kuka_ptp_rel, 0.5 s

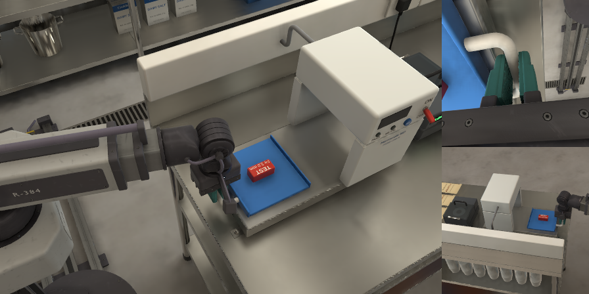R joints 16 23 14 0 -90 -105, 471 -119 69, 0 0 -100, -100 1 0, 12. Torso joints 632. Camera 246 -565 838, 30 56 -77, 88 -47 0

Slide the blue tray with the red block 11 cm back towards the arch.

PTP_REL {A1 -2.24, A2 35.6, A3 35.9, A4 -0.01, A5 0.00, A6 2.24}
GRIP(0.0)
